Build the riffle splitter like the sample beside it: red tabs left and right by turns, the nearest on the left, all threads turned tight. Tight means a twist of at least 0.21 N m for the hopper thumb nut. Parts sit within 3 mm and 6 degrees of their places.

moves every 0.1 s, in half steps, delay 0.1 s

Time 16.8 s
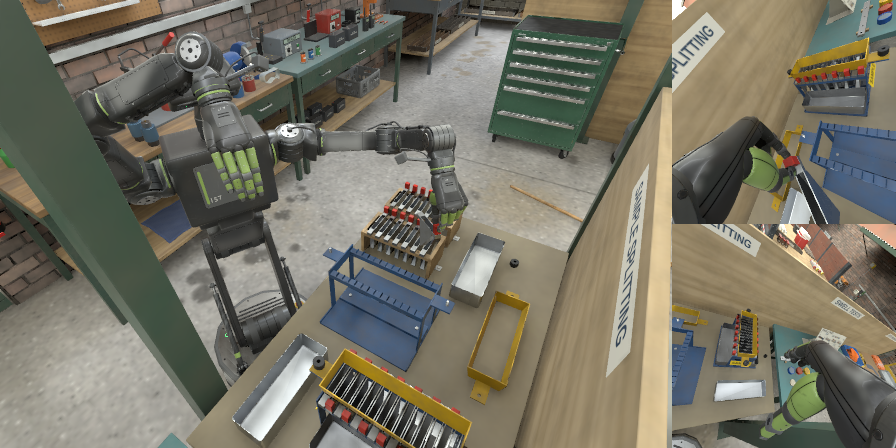C542 R456602398500600500545500410096t515488623i521606624m504606625r487607622l472604602e374584412 L562666426500600500483500599005t515469625i516444625m506455563r490458556l478458551e538652516

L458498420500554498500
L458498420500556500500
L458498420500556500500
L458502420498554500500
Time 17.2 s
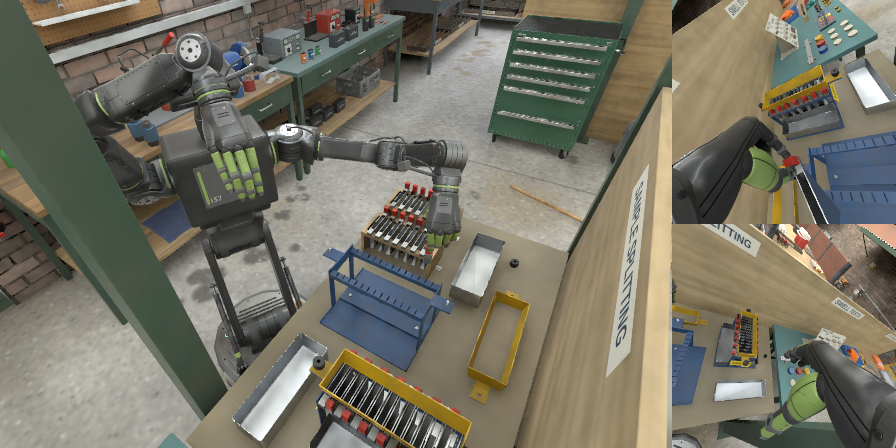C542 R456602398500600500545500410096t515488623i521606624m504606625r487607622l472604602e374584412 L553666408500600500525500597005t515469625i516444625m506455563r490458556l478458551e537653495

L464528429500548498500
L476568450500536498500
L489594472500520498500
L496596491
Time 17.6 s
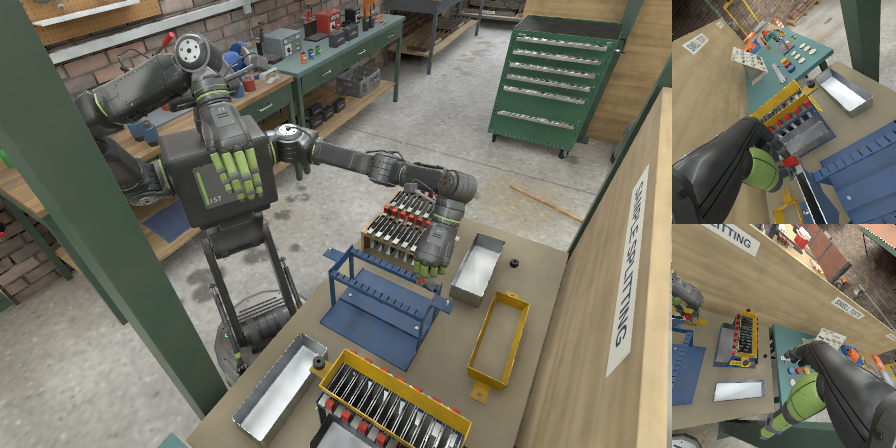C542 R456602397501600501545500410096t515488623i521606624m504606625r487607622l472604602e374584412 L547677394500600500554500584005t515469625i516444625m506455563r490458556l478458551e532653476

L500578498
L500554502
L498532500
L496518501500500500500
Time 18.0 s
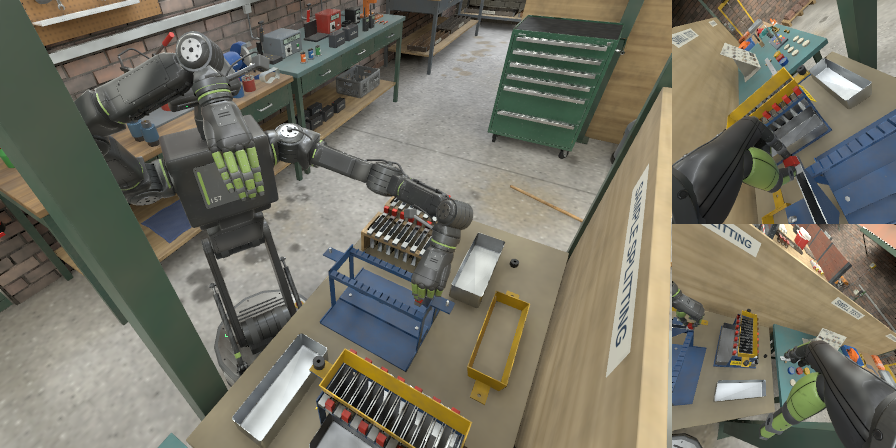C542 R456602398500600500545500411096t515488623i521606624m504606625r487607622l472604602e374584412 L548693394500600499555500583005t515469625i516444625m506455563r490458556l478458551e531662476

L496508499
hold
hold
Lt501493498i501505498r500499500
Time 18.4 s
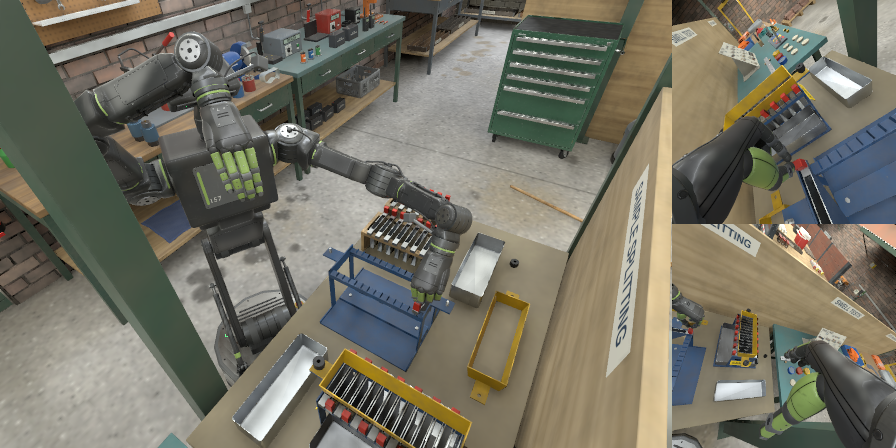C542 R456602398500600500545500410096t515488623i521606624m504606625r487607622l472604602e374584412 L548695393500600499555500583000t516462623i517450623m506455563r490458556l478458551e530663476

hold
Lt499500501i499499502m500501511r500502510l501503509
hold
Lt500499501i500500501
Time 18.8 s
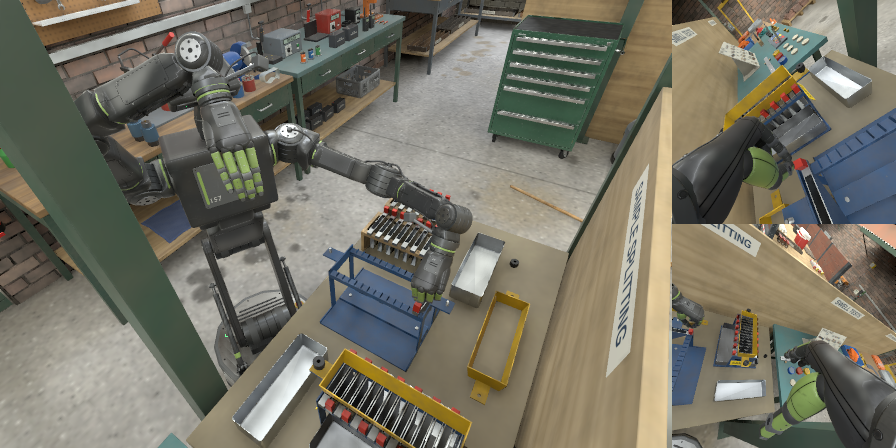C542 R456602398500600500545500411096t515488623i521606624m504606625r487607622l472604602e374584412 L548695393500600499555500583000t515462623i517449625m506456568r490459561l479460555e530663476

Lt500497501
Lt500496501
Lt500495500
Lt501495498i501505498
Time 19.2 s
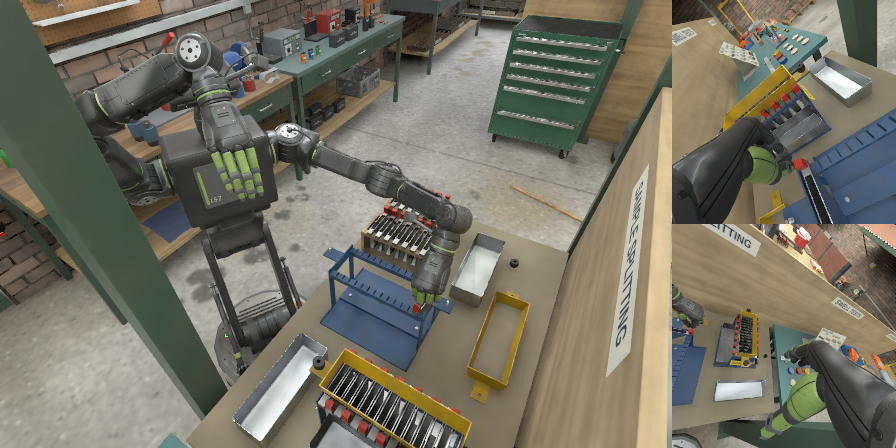C542 R456602398500600500545500410096t515488623i521606624m504606625r487607622l472604602e374584412 L548695393500600499555500583000t515460625i517448626m506456574r490460566l479461560e530663476

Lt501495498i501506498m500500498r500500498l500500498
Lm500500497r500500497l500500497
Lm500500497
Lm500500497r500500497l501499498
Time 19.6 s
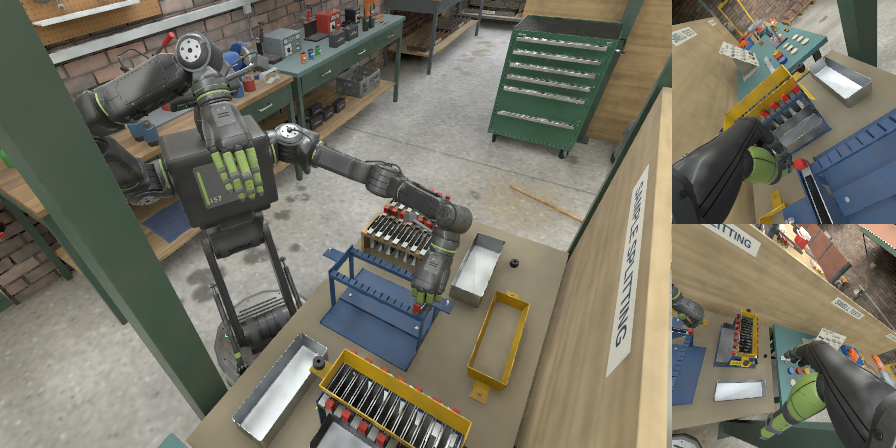C542 R456602398500600500545500411096t515488623i521606624m504606625r487607622l472604602e374584412 L548695393500600499555500583000t515460624i517448625m506456572r490460564l479461558e530663476

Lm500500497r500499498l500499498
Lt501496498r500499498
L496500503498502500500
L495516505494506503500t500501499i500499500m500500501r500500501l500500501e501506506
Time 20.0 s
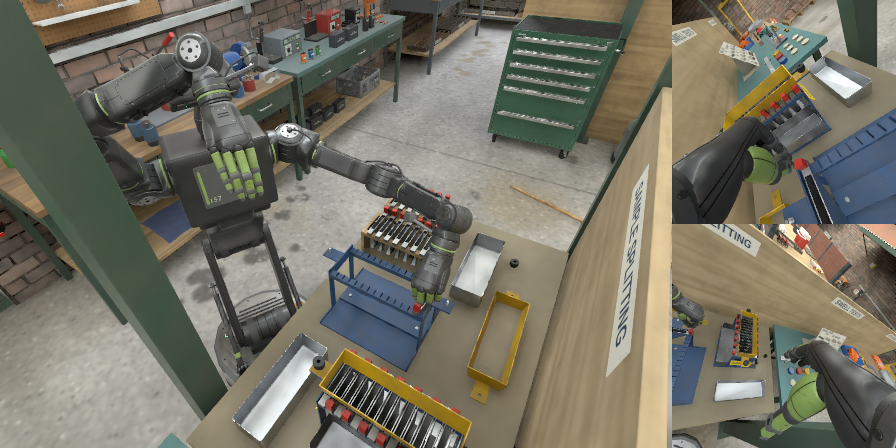C542 R456602398500600500545500410096t515488623i521606624m504606625r487607622l472604602e374584412 L548695393500600499555500583000t515460624i517449625m506456569r490459561l478460555e530663476

L495530507489508504500t500509500i499490501m500500504r500501503l501501502
L496520509491508504500t500514500i498484500m500500505r500501505l501501504
L497502507494506503500i498485500m500500504r500501503
L497492505r500500502l500500502
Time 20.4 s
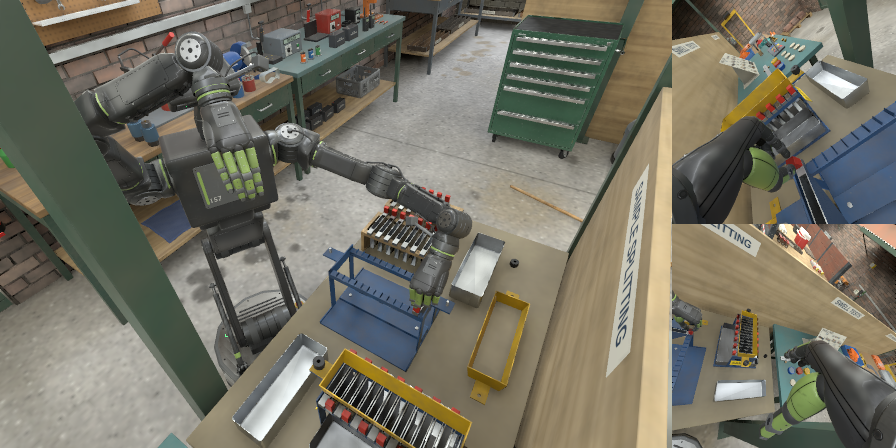C542 R456602398500600500545500411096t515488623i521606624m504606625r487607622l472604602e374584412 L548700394497600493560507580007t515469624i516438626m506456573r490460565l479461558e531666479

L496492503498500500500
L496492503
hold
hold
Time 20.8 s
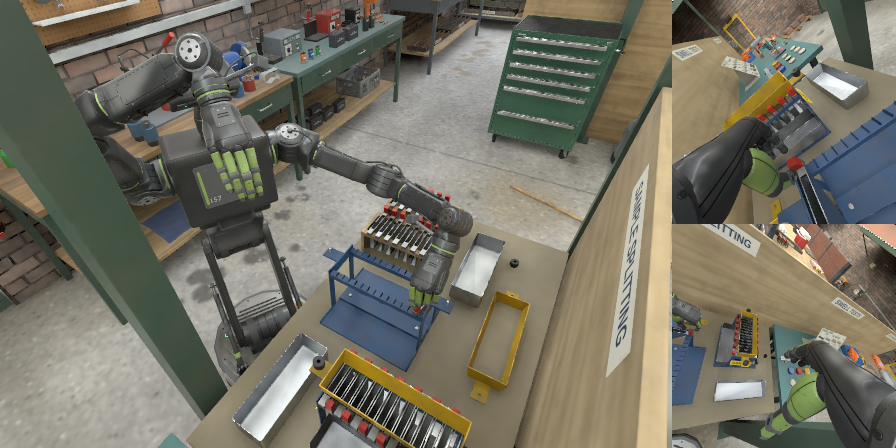C542 R456602398500600500545500410096t515488623i521606624m504606625r487607622l472604602e374584412 L548699394497600492560508580015t515474624i515432626m506456574r490460566l479461559e531666480

hold
L496510499t500499500
L493524497
L494524499
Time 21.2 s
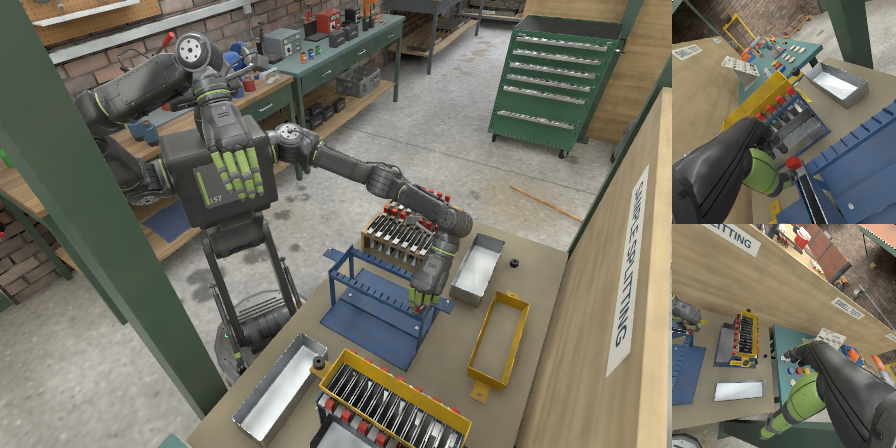C542 R456602398500600500545500410096t515488623i521606624m504606625r487607622l472604602e374584412 L547701394497600492560508579015t515474624i515432626m506456574r490460566l479461559e531666479

L496514501
L496508501
L496504501502500500500
hold
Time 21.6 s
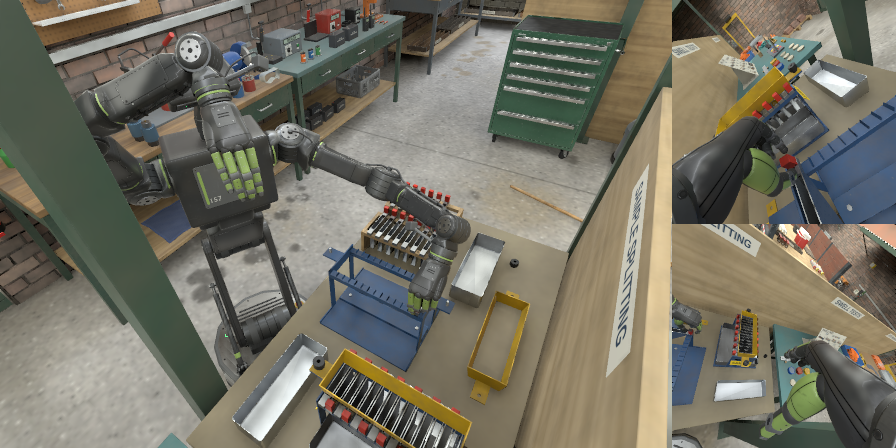C542 R456602398500600500545500410096t515488623i521606624m504606625r487607622l472604602e374584412 L547704394497600492560508580015t515474624i515432626m506456574r490460566l479461559e530668479

L498498500500500500500
hold
hold
Lt500496500i500505500
hold
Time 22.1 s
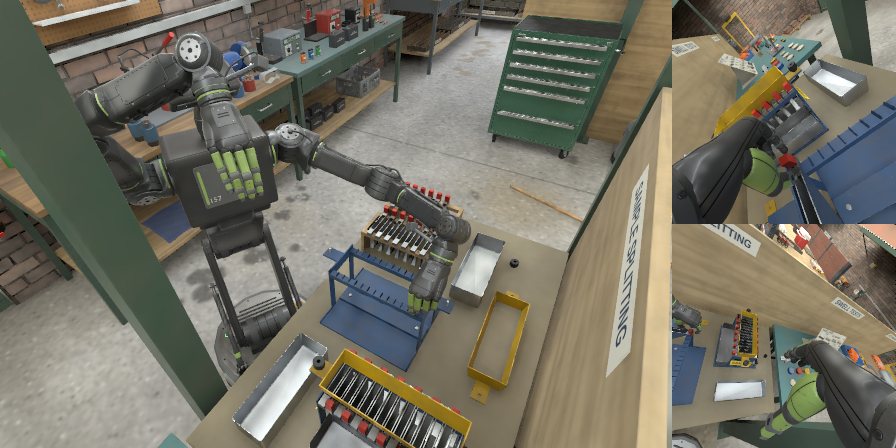C542 R456602398500600500545500410096t515488623i521606624m504606625r487607622l472604602e374584412 L547705394496600493560508580015t515474624i515432626m506456574r490460566l479461559e530668479

Li500505500
Lt500497500i501506500
Lt500497500i501505500
Li501506500
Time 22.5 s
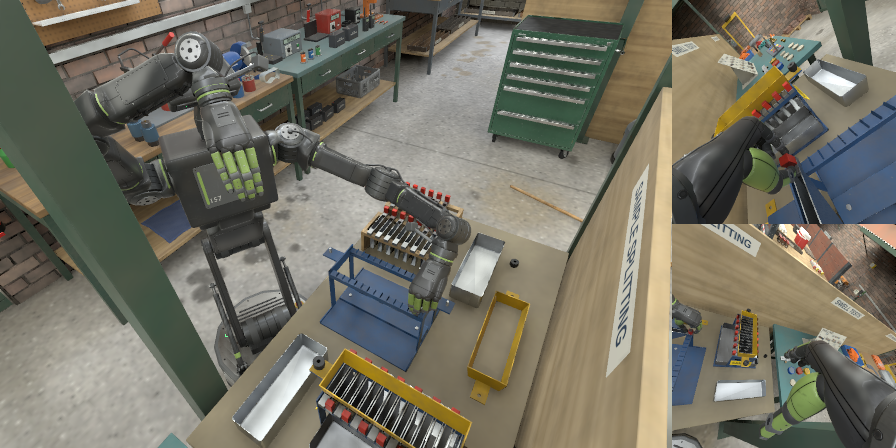C542 R456602398500600500545500410096t515488623i521606624m504606625r487607622l472604602e374584412 L547705394496600493560508580008t515470624i515438626m506456574r490460566l479461559e530668479

Lt499497500i500506500
Lt499500500i500502499
Lt501495499i501506498m500500499r500500499l500500499
Lt502491497i502509496m500500497r500500497l500500497
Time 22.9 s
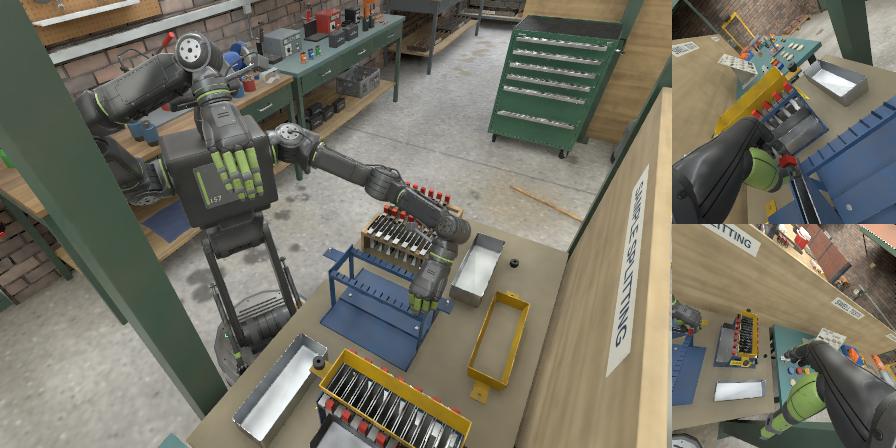C542 R456602398500600500545500410096t515488623i521606624m504606625r487607622l472604602e374584412 L547704394496600493560508580004t515468624i516442626m506456574r490460566l479461559e530668479

Lt501490497l501500497
Lt501489497i502510497m500500497r500500497
Lm500500497r500500497l501499498
Li501510497m500500497l500500498
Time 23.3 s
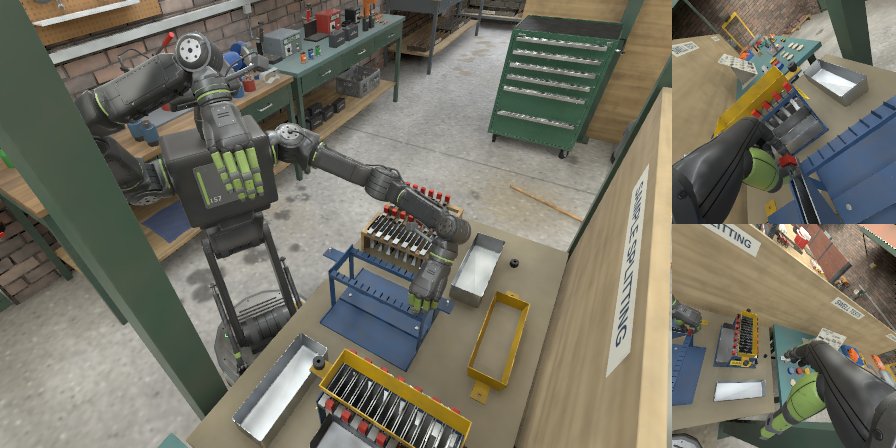C542 R456602398500600500545500410096t515488623i521606624m504606625r487607622l472604602e374584412 L547705394496600493560508580003t515467624i517443625m506456571r490460563l479461557e530668479

Lm500500497r500500497l500500498
L496492501m500500497r500500497l500500498
L496472501
L496446501m500500497r500499497l500499498
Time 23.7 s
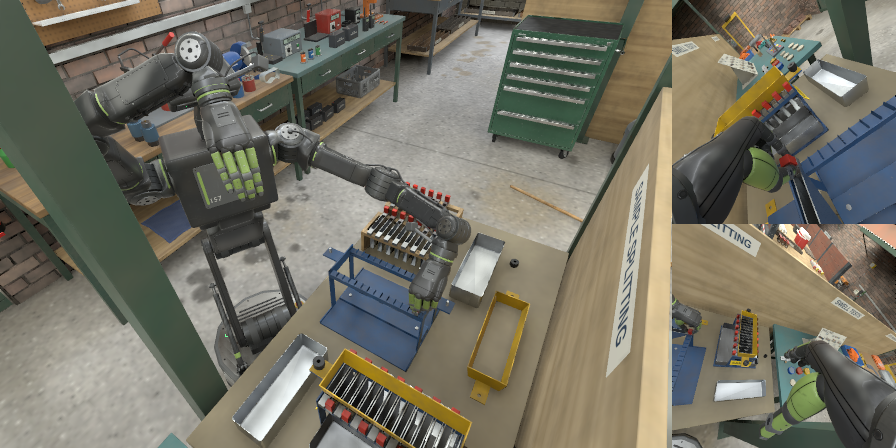C542 R456602398500600500545500411096t515488623i521606624m504606625r487607622l472604602e374584412 L547704394496600493560508580003t515467624i516443626m507456567r491460560l479461554e530668479

L496422503
L496402503
L496388503t501490497i501509497m500499498r499499499l500499499
L496382501
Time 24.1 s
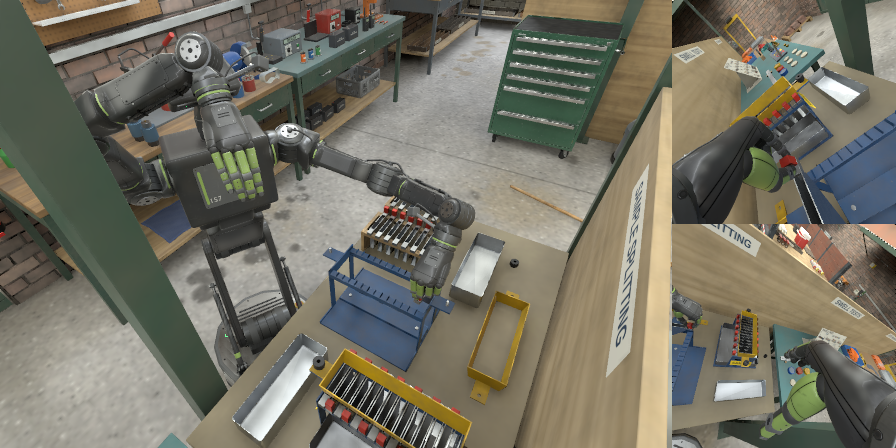C542 R456602398500600500545500410096t515488623i521606624m504606625r487607622l472604602e374584412 L547689394497600492560508580003t515468624i516444626m507456565r491459557l479460552e531662478

L496382501e495430474
L494396501502500500500t501489497r500498499l500499499
L490458502507494495500
L486532501513488492500
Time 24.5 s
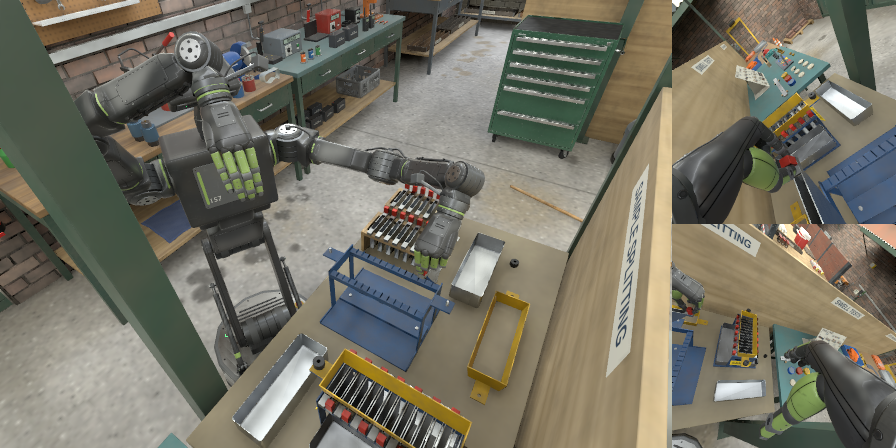C542 R456602398500600500545500410096t515488623i521606624m504606625r487607622l472604602e374584412 L547665394496600493560508580004t515468624i516444625m507455563r490458556l478459551e531648473

L494582501511492494500
L500600500
L502596500
L500580498
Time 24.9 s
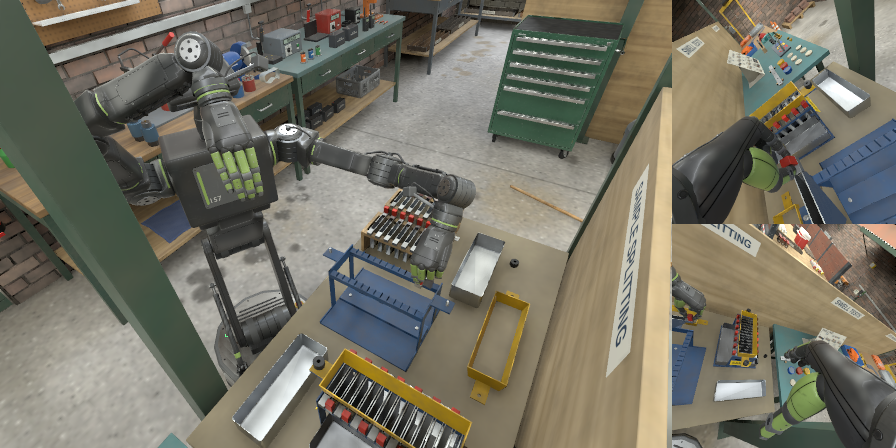C542 R456602398500600500545500411096t515488623i521606624m504606625r487607622l472604602e374584412 L546679394500600500556500583004t515468624i516444625m507455563r490457556l478458551e531655475

L498556498
L496536501
L496520501
L498510500
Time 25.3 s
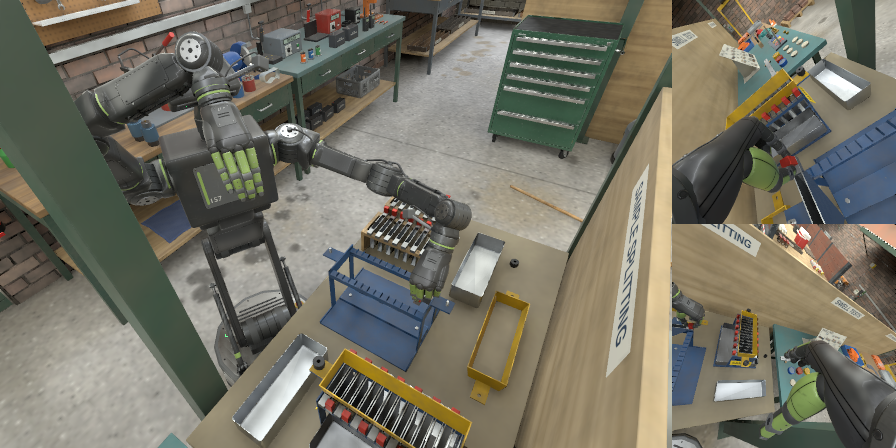C542 R456602398500600500545500410096t515488623i521606624m504606625r487607622l472604602e374584412 L547693393500600499556500583004t515468624i516444625m507455563r490457556l478458551e531662477

hold
L496498503
hold
hold
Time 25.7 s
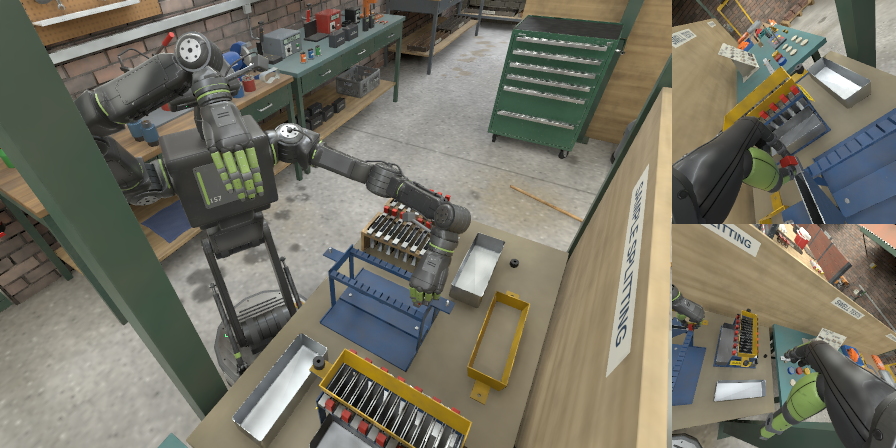C542 R456602398500600500545500410096t515488623i521606624m504606625r487607622l472604602e374584412 L547695393500600499556500583004t515468624i516444625m507455563r490457556l478458551e531663477

L501502496500496500500
L507508493500494500500
L503510495
L500510498
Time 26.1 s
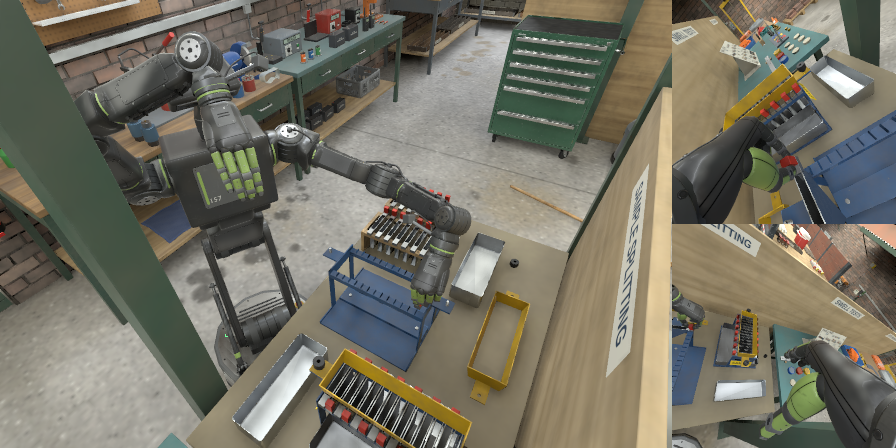C542 R456602398500600500545500411096t515488623i521606624m504606625r487607622l472604602e374584412 L548696392500600499554501584004t515468624i516444625m507455563r490457556l478458551e530663476

hold
hold
L496496503
hold
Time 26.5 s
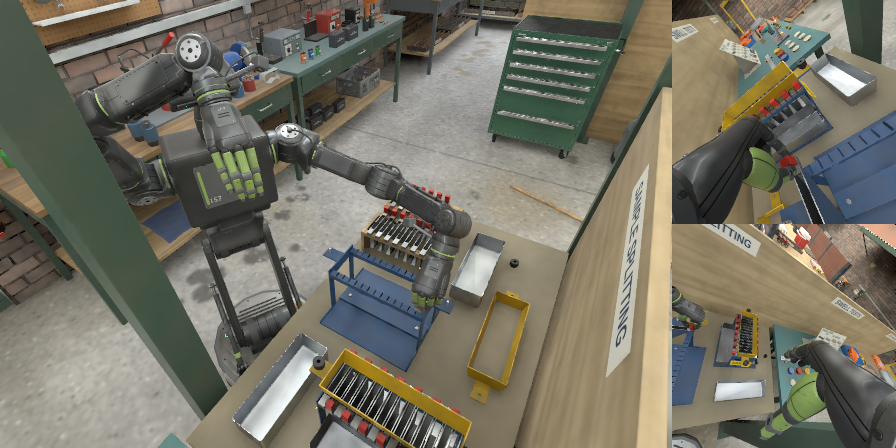C542 R456602398500600500545500410096t515488623i521606624m504606625r487607622l472604602e374584412 L548698392500600499554501584004t515468624i516444625m507455563r490457556l478458551e530664476

hold
hold
hold
hold
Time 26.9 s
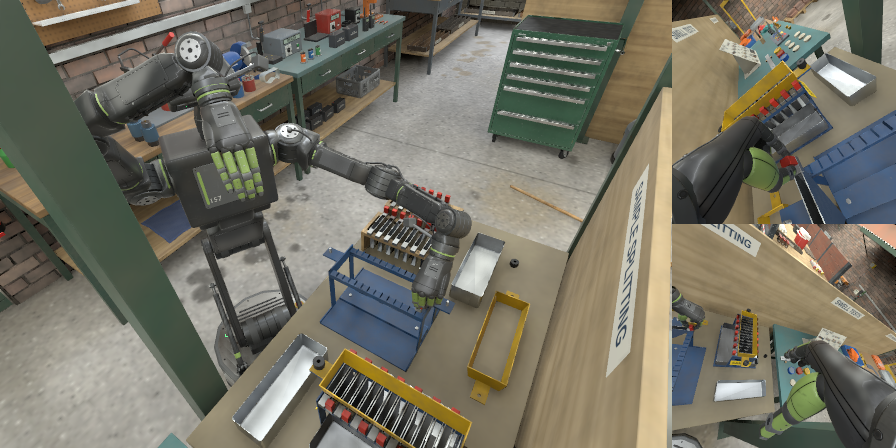C542 R456602398500600500545500411096t515488623i521606624m504606625r487607622l472604602e374584412 L548698392500600499554501584004t515468624i516444625m507455563r490457556l478458551e530664476

hold
L496504503i501508497
L496512503
L498514500
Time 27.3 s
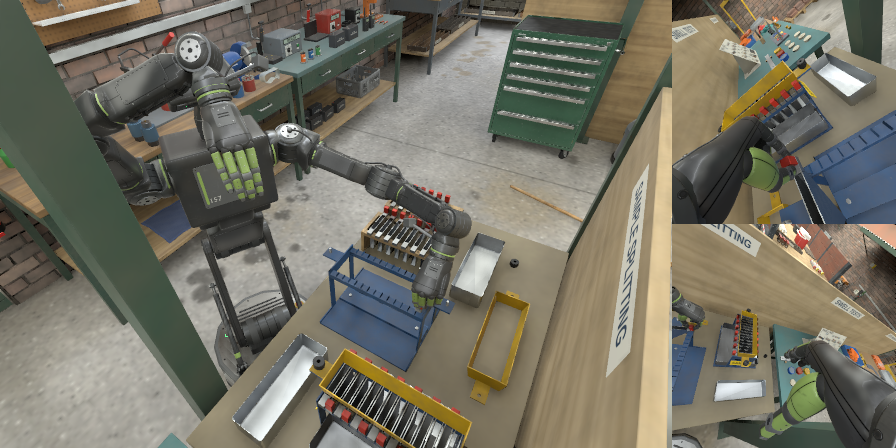C542 R456602398500600500545500410096t515488623i521606624m504606625r487607622l472604602e374584412 L548699392500600499554501584004t515468624i516444625m507455563r490457556l478458551e530664476

L498512500
L496512501e500500498
L496514501t502488496e500500498
L496514503
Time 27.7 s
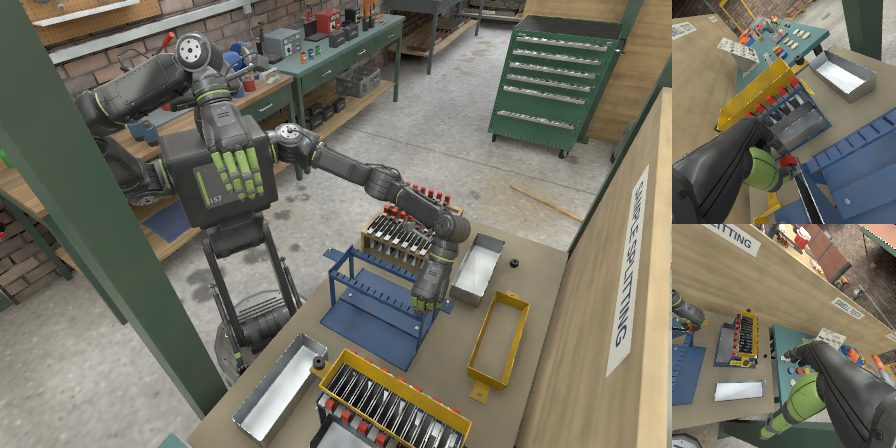C542 R456602398500600500545500410096t515488623i521606624m504606625r487607622l472604602e374584412 L548703392500600499554501584004t515468624i516443625m507455563r490457556l478458551e530665476

L496514503
L498512502
L496508501
L496502501
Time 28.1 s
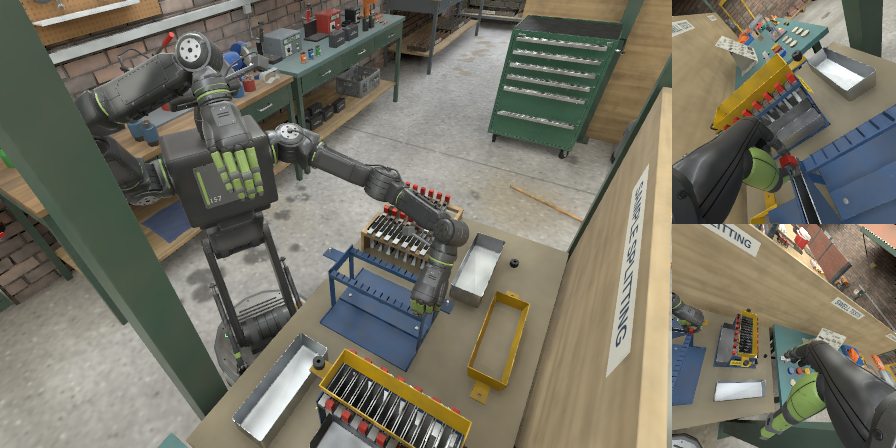C542 R456602398500600500545500411096t515488623i521606624m504606625r487607622l472604602e374584412 L549706392500600499554501584003t516467624i516442626m507455563r490457556l478458551e529667477

L496498501
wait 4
L496498501
hold
hold
Lt501495499i501505499
Lt501500500i500501500
Lt500502500i500498500
L496494501t500504500i499496500
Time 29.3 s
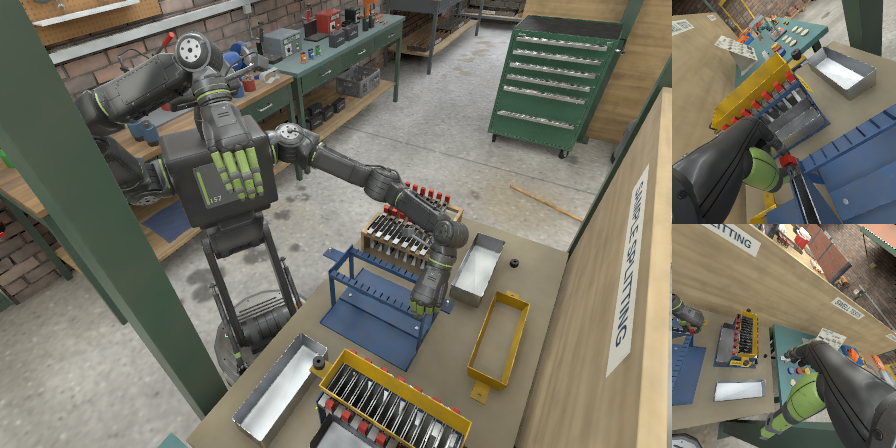C542 R456602398500600500545500411096t515488623i521606624m504606625r487607622l472604602e374584412 L548707392500600499554501584004t516468624i516442626m507455563r490457556l478458551e529667476

L496472503t500507500i499490499m500500502r500501502l500501501
L497446507t500508500m500502506r500504504l501503503
L496436531t500503500i500494499m500501504r500501505l500501504
L493440560i500499500m500501507r500501503l501502504
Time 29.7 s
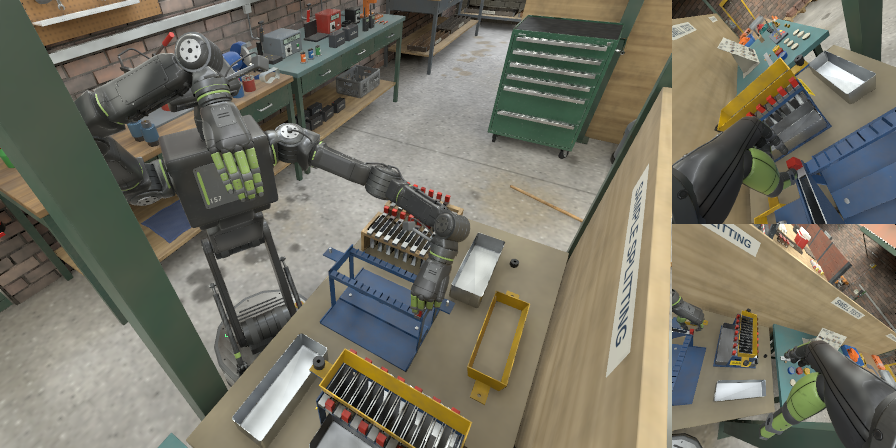C542 R456602397500600501545500410096t515488623i521606624m504606625r487607622l472604602e374584412 L548700393500600499554501584016t515475624i515433625m507456567r490459558l478460553e530665477

L493466593m500500505r500499505l501501506
L491492614m499500505l501501504
L490506622l500500503e518500627
L490506622m500500502r500500502e510482628
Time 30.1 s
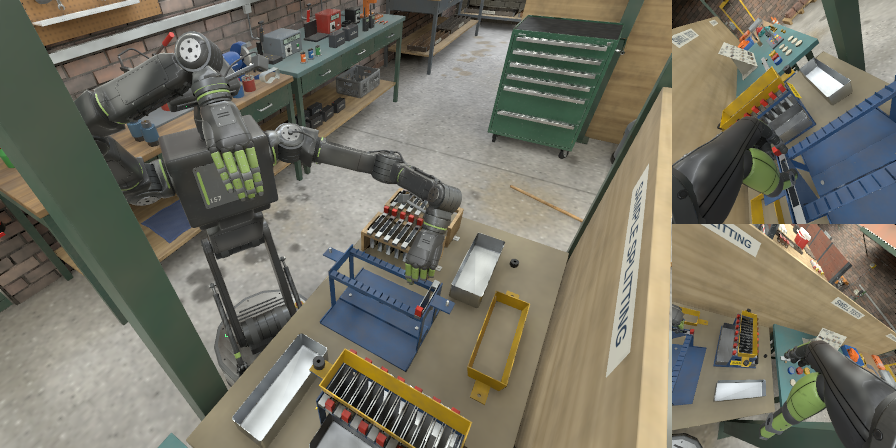C542 R456602398500600500545500411096t515488623i521606624m504606625r487607622l472604602e374584412 L547694414501600499554500584015t516474624i515433625m506456573r490459564l479461558e536665497

L490506620l500500501e501468624
L488506620500502502500m500500501r500501501e491452624
L489506622r500501501e481426624
L490506622
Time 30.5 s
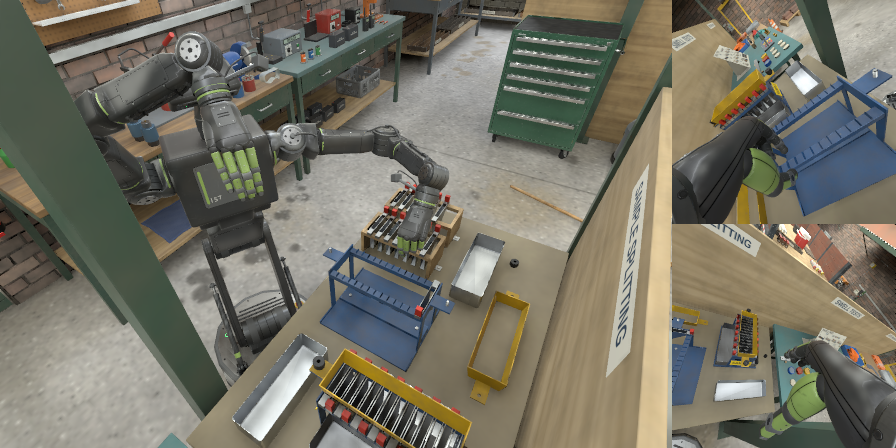C542 R456602398500600501545500410096t515488623i521606624m504606625r487607622l472604602e374584412 L545696441501600499554500584014t516474624i515433625m506457574r490459565l479461559e536658526

L492506622
L492506622
L490506622e445410565
L490506620
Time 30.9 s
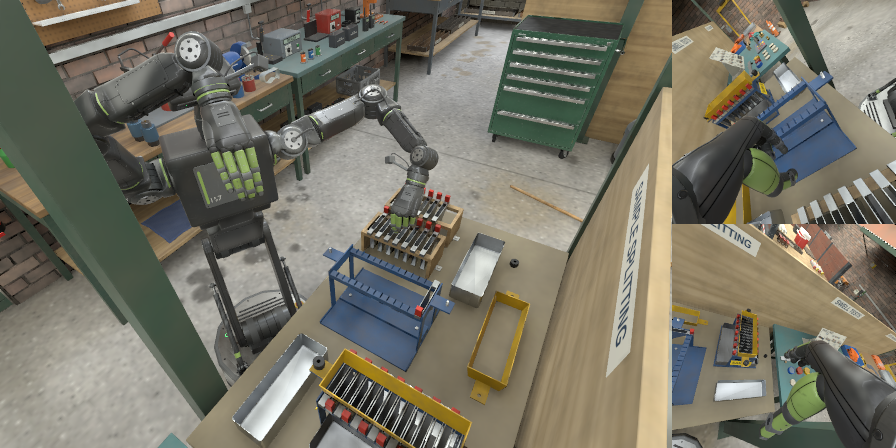C542 R456602398500600500545500410096t515488623i521606624m504606625r487607622l472604602e374584411 L543698467501600499555500584014t516474624i515433625m506457574r490460566l479461559e527633548

L492506620
L492506622502502500500
L492506622
L490508620e444494549
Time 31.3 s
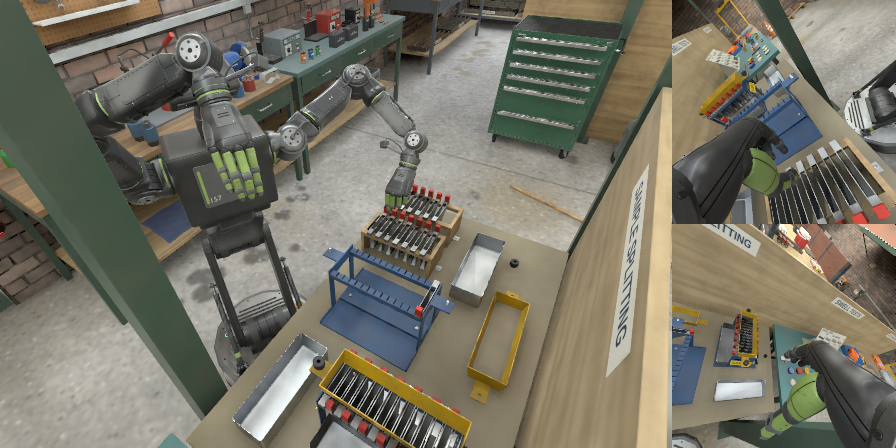C542 R456602398500600501545500410096t515488623i521606624m504606625r487607622l472604602e374584411 L542700494501600499555500584014t516474624i515433625m506457574r490460566l479461559e514621560

L491518616
L491532605
L493554569502502502500
L497570529
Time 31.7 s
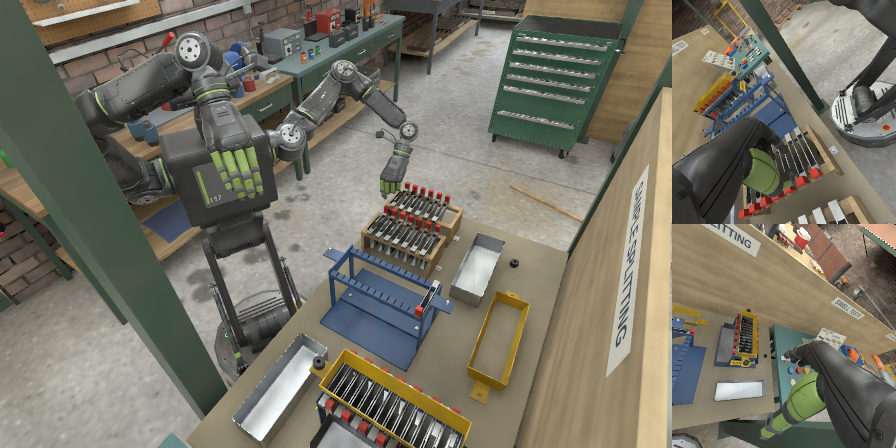C542 R456601398501600500545500411096t515488623i521606624m504606625r487607622l472604602e374584411 L540706518501600499555500583014t516474624i515433625m506457574r490460566l479461559e502621569

L499564506
L500546500
L498526498
L498512498
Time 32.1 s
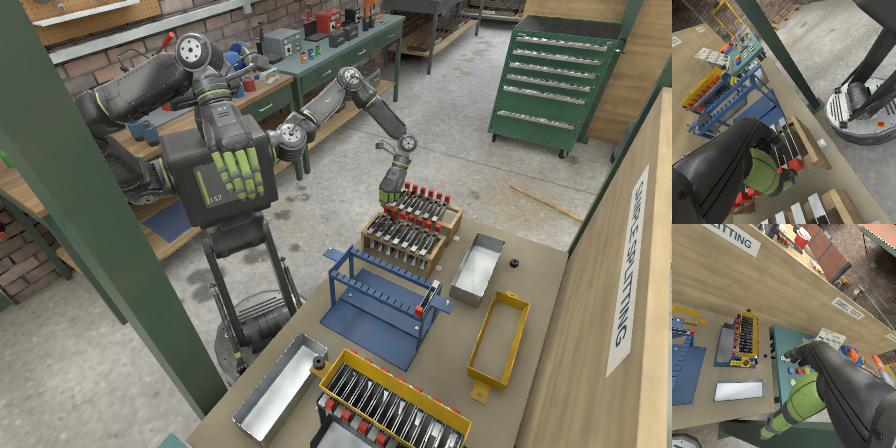C542 R456602398500600500545500410096t515488623i521606624m504606625r487607622l472604602e374584411 L540719520500600500556500583014t515474624i515433625m506457574r490460566l479461559e506626569

hold
hold
L498498500
hold
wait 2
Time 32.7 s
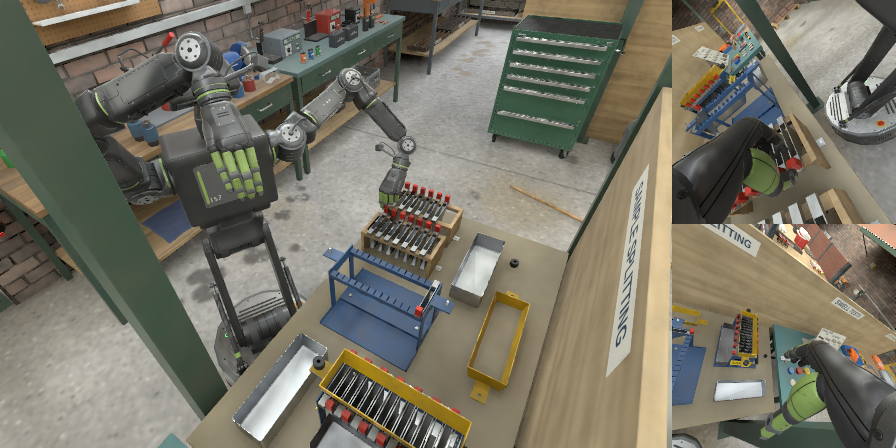C542 R456602398500600500545500410096t515488623i521606624m504606625r487607622l472604602e374584411 L540720520500600500556500583014t516474624i515433625m506457574r490460566l479461559e507627568

hold
L500496498
hold
L498498498
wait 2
L498512500
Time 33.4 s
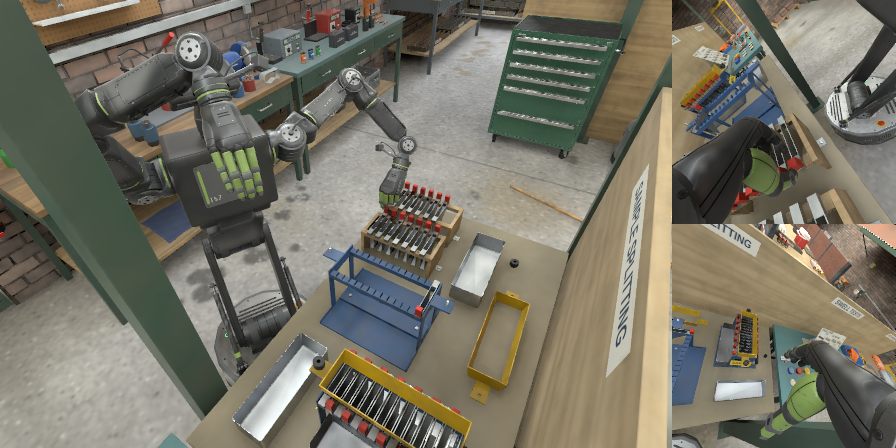C542 R456602398500600500545500410096t515488623i521606624m504606625r487607622l472604602e374584411 L540720519500600500556500583014t516474624i515433625m506457574r490460566l479461559e507627568

L498524500
L500522498e506520501
L498516498e499520506
L498510498500500498500e502514502
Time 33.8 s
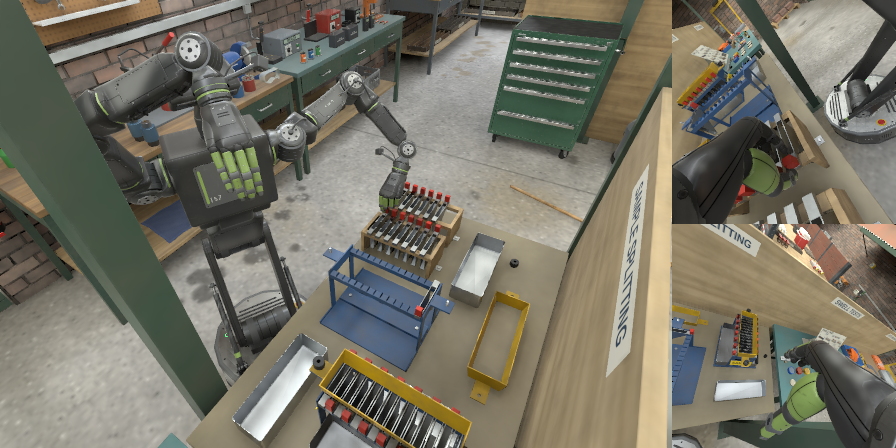C542 R456602398500600500545500410096t515488623i521606624m504606625r487607622l472604602e374584411 L541725519500600500556500583014t515474624i515433625m506457574r490460566l479461559e508630568

L498504500
hold
L498500500
hold
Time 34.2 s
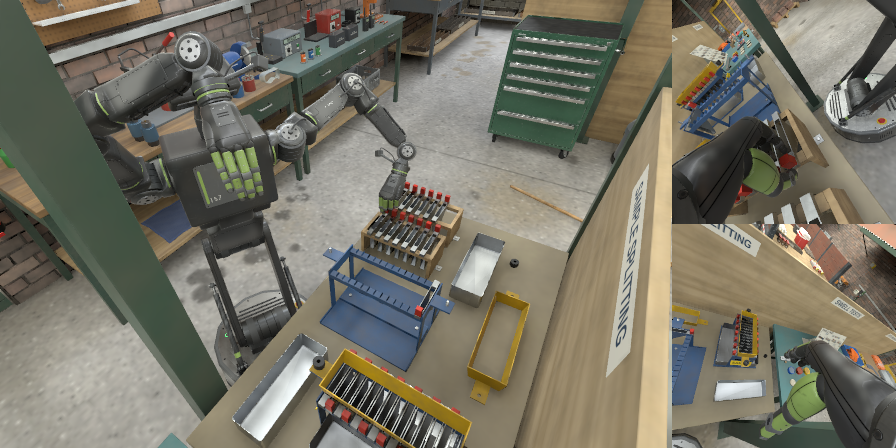C542 R456602398500600500545500411096t515488623i521606624m504606625r487607622l472604602e374584411 L540726519501600500556500583014t516474624i515433625m506457574r490460566l479461559e508631569

hold
Lt500496500i500504500
L498496498
Li500504500
Lt499497500i500504500
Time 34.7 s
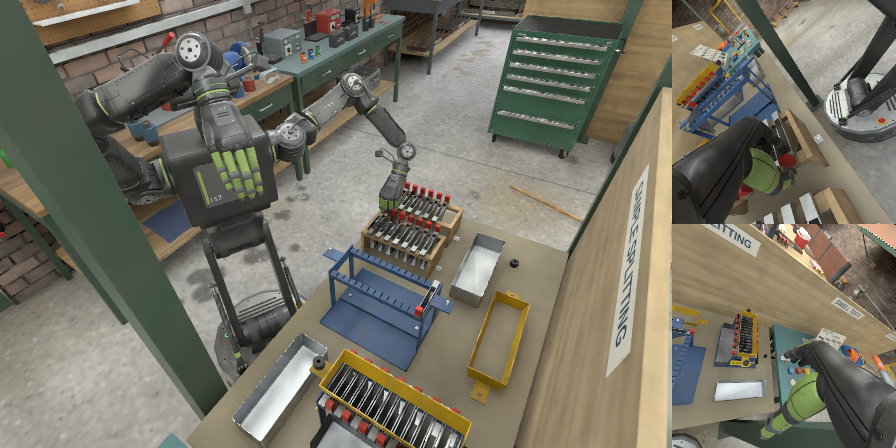C542 R456602398500600500545500410096t515488623i521606624m504606625r487607622l472604602e374584411 L540726519501600500556500583011t516471624i515435625m506457574r490460566l479461559e508631569

Lt499497500i500504500
Li500505500
Lt500497500i500505500
Lt500497500i500505500
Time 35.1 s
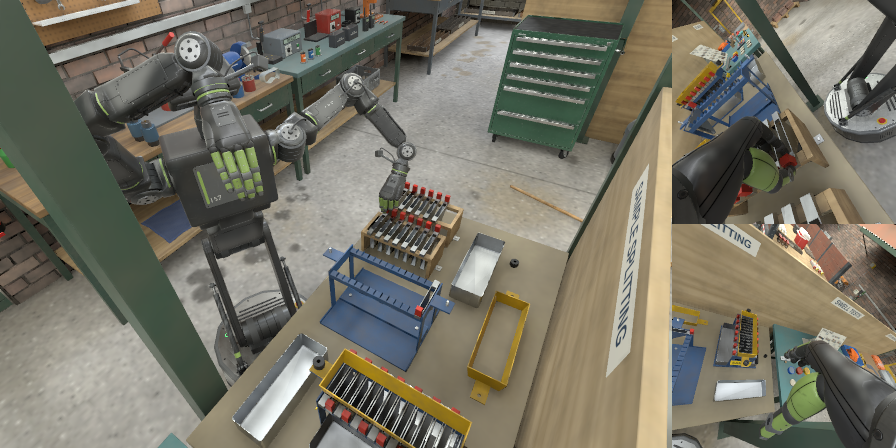C542 R456602398500600500545500410096t515488623i521606624m504606625r487607622l472604602e374584411 L540726519501600500556500583005t515468624i516440625m506456574r490460566l479461559e508631569

Lt501500500i500502499
Lt501496499i501506498m500500499r500500499l500500499
Lt501491497i502509496m500500497r500500497l501500497
hold
Lt500490497i501509497m500500497r500500497
